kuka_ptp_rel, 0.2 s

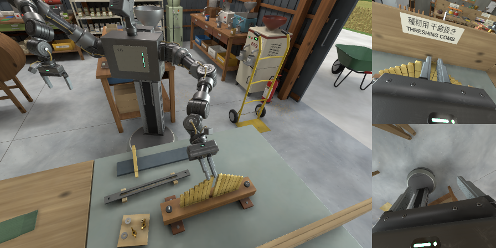R joints -24 144 28 128 -51 32 165, 409 -333 270, 0 0 -100, 0 -100 0, 110. L joints 91 40 -104 57 -17 -34 112, 858 512 238, 88 37 -30, 39 -92 -1, 15. Torso joints 709. Base. Camera 1182 439 769, -74 -5 -67, -9 100 3

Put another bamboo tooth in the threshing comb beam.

L: PTP_REL {A1 -0.47, A2 -0.10, A3 -0.04, A4 -0.27, A5 0.53, A6 0.06, A7 -0.12}
L: GRIP(0.0)
